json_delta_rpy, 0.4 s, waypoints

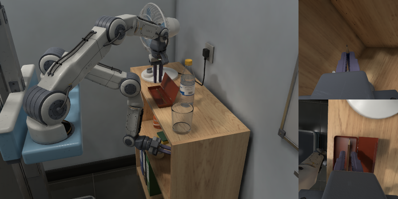R 732 217 952, 1 19 -98, 100 1 1, 14. L 772 3 657, 83 -53 -15, -51 -65 -56, 6. Camera 421 -946 1497, 20 86 -48, 97 -24 -3

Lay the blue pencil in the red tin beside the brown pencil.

{"right": {"position": {"x": 39.3, "y": -31.1, "z": 99.4}, "rotation": {"roll": 4.5, "pitch": -6.7, "yaw": -4.3}, "grip": 1.00}, "left": {"position": {"x": -12.1, "y": -8.7, "z": 56.1}, "rotation": {"roll": -0.1, "pitch": -0.2, "yaw": -0.1}, "grip": 0.00}}
